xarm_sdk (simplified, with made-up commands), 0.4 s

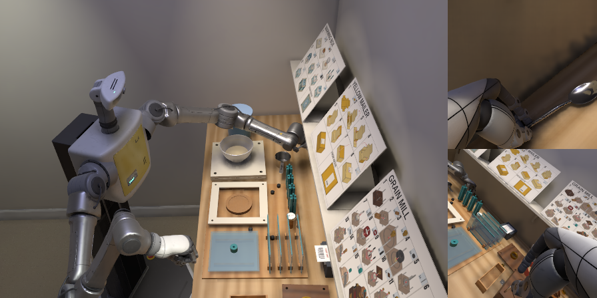R 525 -380 353, 13 10 -99, 81 57 16, 6, tips 16 35 134, 17 67 135, 7 47 80, -11 44 71. L 811 531 21, 20 -9 -98, -98 -11 -19, 2, tips 17 -40 134, 25 -58 136, 7 -58 134, -11 -56 131. Base. Camera 967 -1066 1432, -30 72 -63, 94 34 -6
right.set_servo_cartesian([524.8, -379.5, 353.1, 170.5, -0.1, 125.0])
right.set_gripper_position(46)
right.move_thumb(16.0, 34.9, 134.2)
right.move_index(16.6, 66.7, 135.5)
right.move_middle(6.6, 46.8, 79.8)
right.move_ring(-10.6, 43.6, 70.9)
left.set_servo_cartesian([811.5, 531.4, 21.1, -169.2, -6.1, -84.6])
left.set_gripper_position(13)
left.move_thumb(16.9, -40.4, 134.3)
left.move_index(25.0, -58.0, 136.3)
left.move_middle(6.6, -58.3, 134.2)
left.move_ring(-11.1, -56.0, 131.4)
base.move(0.0, 0.0, 0.0)

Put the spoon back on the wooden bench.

right.set_servo_cartesian([524.9, -379.9, 353.0, 170.5, -0.2, 125.0])
right.set_gripper_position(51)
right.move_thumb(15.7, 34.8, 134.2)
right.move_index(16.3, 66.0, 135.1)
right.move_middle(6.5, 46.8, 79.8)
right.move_ring(-10.6, 43.6, 71.0)
left.set_servo_cartesian([810.6, 531.5, 17.8, -169.2, -6.1, -84.6])
left.set_gripper_position(0)
left.move_thumb(16.9, -42.3, 133.8)
left.move_index(24.6, -56.5, 135.8)
left.move_middle(6.7, -58.3, 134.3)
